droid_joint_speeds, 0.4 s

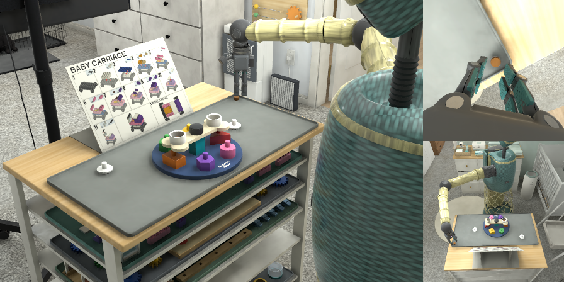R joints 109 77 62 74 98 82 -26, 693 -768 53, 1 0 -100, 37 -93 0, 37. Torso joints 542. Base. Camera -17 1059 871, 37 -80 -47, -91 -41 -2

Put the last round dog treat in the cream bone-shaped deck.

[-0.04, 0.00, -0.03, 0.01, 0.01, -0.06, 0.00, 0.67, 0.000, 0.000, 0.000, 0.000]
